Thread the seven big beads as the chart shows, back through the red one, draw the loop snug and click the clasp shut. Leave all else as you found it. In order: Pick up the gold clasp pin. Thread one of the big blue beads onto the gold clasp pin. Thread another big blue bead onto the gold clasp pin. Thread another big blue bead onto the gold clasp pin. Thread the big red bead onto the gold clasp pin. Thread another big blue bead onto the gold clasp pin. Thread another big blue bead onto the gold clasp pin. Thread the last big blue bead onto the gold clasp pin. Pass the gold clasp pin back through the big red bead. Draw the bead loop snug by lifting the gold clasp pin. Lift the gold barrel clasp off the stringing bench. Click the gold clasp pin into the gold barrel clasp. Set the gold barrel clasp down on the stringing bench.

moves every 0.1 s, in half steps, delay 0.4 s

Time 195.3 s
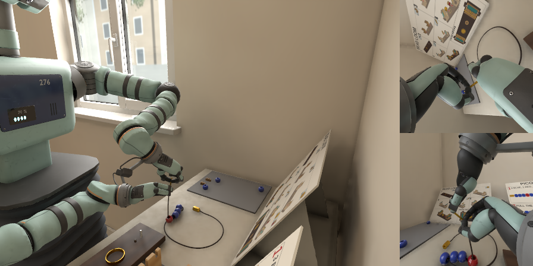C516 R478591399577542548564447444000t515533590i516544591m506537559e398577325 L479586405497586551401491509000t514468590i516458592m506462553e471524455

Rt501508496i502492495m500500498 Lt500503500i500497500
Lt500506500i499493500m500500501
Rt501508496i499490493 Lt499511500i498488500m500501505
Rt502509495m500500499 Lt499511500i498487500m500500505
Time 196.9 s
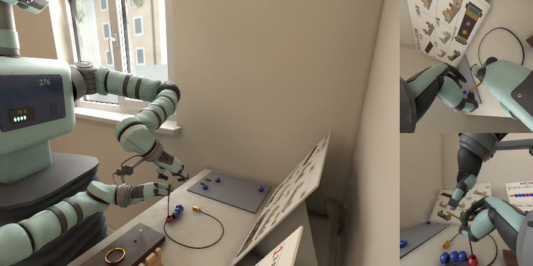C516 R478591399577542548564447444000t515533590i517544592m506538553e398577325 L481583406498586550401491511017t514481591i514440592m505463562e471523458

R494496485499508498500e475512505 L544538571495516496500
R492496482499508498500e477512504 L543538570495516496500
R492496482499508498500e479510503 L545538569493516495500
R494496485499506498500e480510505 L544538567493516495500
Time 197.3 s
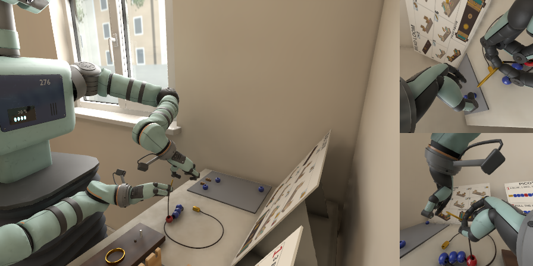C516 R478591398578542547563447443000t515533590i517544592m506538553e398577325 L490590418504588547402493520017t514481591i514440592m505463562e468530472

R495496487502506499500e481508506 L539534561495514496500
R496496489502506499500e483508507 L531526551496512497500
R496496493e490504506 L517514527
L504502507
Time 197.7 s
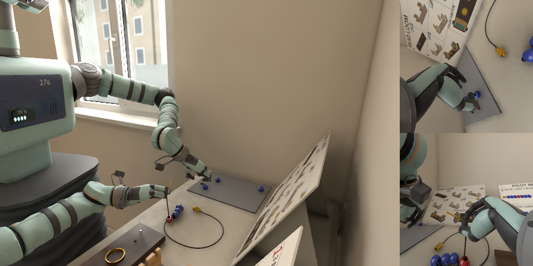C516 R477590394581541542559446440000t515533590i517544592m506538553e391580326 L502600435513590542406498534017t514481591i514440592m505463562e461531492

hold
hold
hold
hold
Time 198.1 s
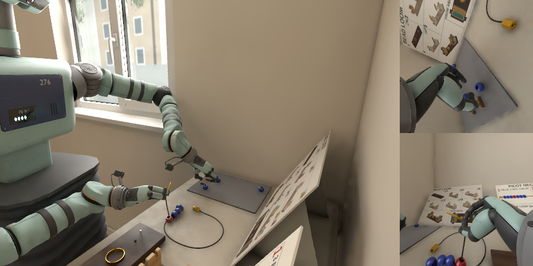C516 R477590393582541540557446438000t515533590i517544592m506538553e389581327 L507604442516590540408499539017t514481591i514440592m505463562e458530497

hold
L498496497
hold
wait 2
L498516501t500498499i500502499
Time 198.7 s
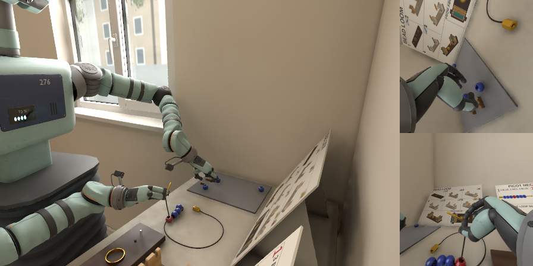C516 R477590392582541540557446438000t515533590i517544592m506538553e389581327 L507604442516590539408499539017t514481591i514440592m505463562e458530497

L498534501t500494498i501506498m500500499
L498536501t500498499i501502499m501500500
L498526501499500498500t500495499i501505499m500500499
L497512499t500501501i500498501m500500501
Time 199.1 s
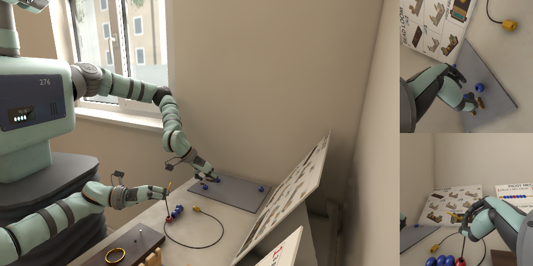C516 R477590392582541540557446438000t515533590i517544592m506538553e389581327 L507606442516591539408499539016t514481591i514441592m505463562e458531497

Li499498501
L497498499t500503501i499497501
Lt500501500
Lt500497500i500503500
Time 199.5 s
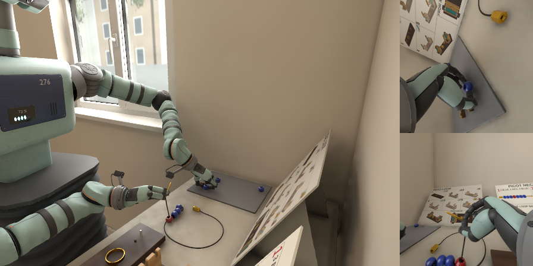C516 R477590392582541540557446438000t515533590i517544592m506538553e389581327 L507612442516591539408500539010t514477590i515444591m505463561e457535495

Rt503510495i502489491 Lt501495500i501505500
Li501505500
Lt500501500i500501500
Lt499499499i500502499m500500499
Lt500496498i501505497m500500497
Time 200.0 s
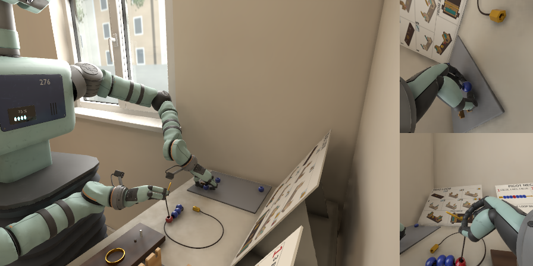C516 R477590392582541540557446438000t515533590i517544592m506538553e389581327 L507612442516591539408500539012t514478591i514443592m505463562e457535495

L497492499t500494497i501506497
L494470494m500500497
L490448490497498502500t501494498i501506498m500500497
L480446481485496506500e503468514
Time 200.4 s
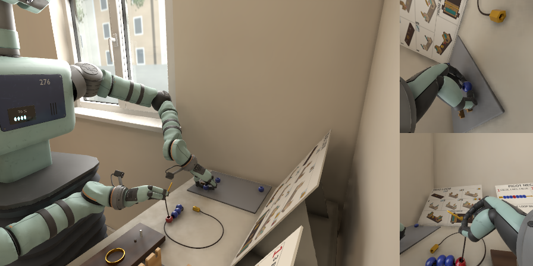C516 R477590392582541540557446438000t515533591i516544592m506538553e389581327 L507612442516591539408500539010t514477591i515445592m505463562e457535495

L474452473475492509500m500500497
L467458466469490510500
L465460462467488511500
L463462463467488511500m500500498
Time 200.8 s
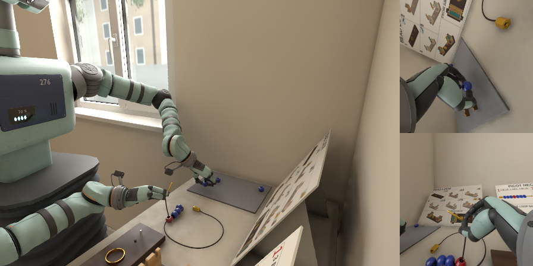C516 R477590392582541540557446438000t515533591i516544592m506538553e389582327 L505606440515592537407500538008t514475590i515446591m505463558e458530498

L462462461469490510500
L462464461470490512500
L462464461468490513500m500499499
L462462461467490511500
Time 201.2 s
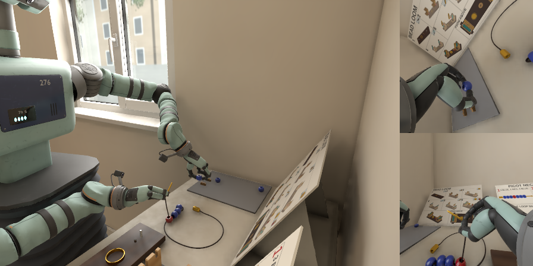C516 R477590392582541540557446438000t515533591i516544592m506538553e389582327 L499598434507598518405500531008t515475590i515446591m505463555e457527500

L462462461469490510500
L462464461469490510500e495496507
L462466461467490511500
L467474461467490511500
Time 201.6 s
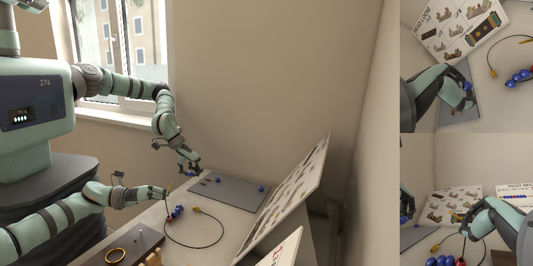C516 R477590392582541540557446438000t515533591i516544592m506538553e389582327 L490590424496600492403498523008t515475590i515446591m505463553e455526504

L470484459469490510500
L476500456469490510500
L483512457472490511500
L492510473483494507500
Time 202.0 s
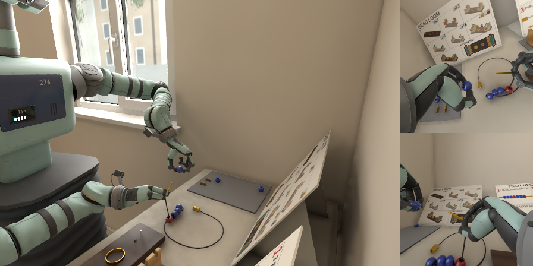C516 R477590392582541540557446438000t515533591i516544592m506538553e389582327 L482582415490594468401494516008t515475590i515446591m505462553e453526505

L497502490
L497498499499500498500
hold
hold
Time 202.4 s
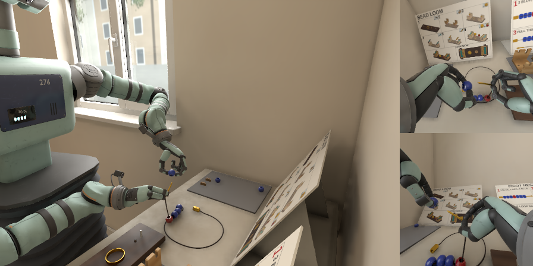C516 R477590392582541540557446438000t515533591i516544592m506538553e389582327 L478583405485584448401489510008t515475590i515446591m505462553e452534504

L508504489506512506500
L515512478509520511500
L508512473505514509500
L494512473
